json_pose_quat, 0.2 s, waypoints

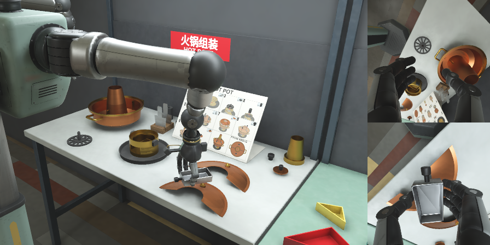R 399 -378 85, 6 7 -100, 58 81 9, 53, tips 0 -36 144, 23 34 146, 0 35 147, -23 35 146. L 458 333 326, 1 -1 -100, 88 48 1, 56, tips 0 38 145, 23 -35 146, 0 -36 147, -23 -36 147. Base. Camera -437 -977 748, 73 55 -40, 60 -80 1
{"right": {"position": [0.399, -0.378, 0.085], "rotation": [0.015, 0.305, 0.951, 0.044], "gripper": 0.053, "thumb": [0.000, -0.036, 0.144], "index": [0.023, 0.034, 0.146], "middle": [0.000, 0.035, 0.147], "ring": [-0.023, 0.035, 0.146]}, "left": {"position": [0.458, 0.333, 0.326], "rotation": [0.008, 0.511, 0.860, -0.001], "gripper": 0.056, "thumb": [0.000, 0.038, 0.145], "index": [0.023, -0.035, 0.146], "middle": [0.000, -0.036, 0.147], "ring": [-0.023, -0.036, 0.147]}, "base": [0.000, 0.000, 0.000]}

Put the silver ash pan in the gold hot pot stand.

{"right": {"position": [0.399, -0.379, 0.085], "gripper": 0.038, "thumb": [0.000, -0.008, 0.136], "index": [0.023, 0.018, 0.144], "middle": [0.000, 0.019, 0.144], "ring": [-0.023, 0.019, 0.143]}, "left": {"position": [0.458, 0.332, 0.325], "rotation": [0.007, 0.511, 0.860, -0.001], "thumb": [0.000, 0.037, 0.145], "middle": [0.000, -0.036, 0.146], "ring": [-0.023, -0.035, 0.147]}}
